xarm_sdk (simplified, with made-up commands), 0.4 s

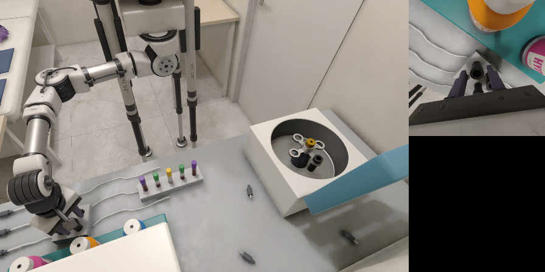R 671 -396 79, 1 0 -100, 73 -68 0, 44. Base. Camera 1017 -130 775, -59 24 -77, 35 94 3
arm.set_servo_cartesian([670.6, -396.3, 78.7, 179.7, -0.2, 46.9])
arm.set_gripper_position(343)
base.move(0.0, 0.0, 0.0)

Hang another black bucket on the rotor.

arm.set_servo_cartesian([670.6, -396.2, 78.9, 179.7, -0.2, 46.9])
arm.set_gripper_position(142)
base.move(0.0, -0.2, 0.0)
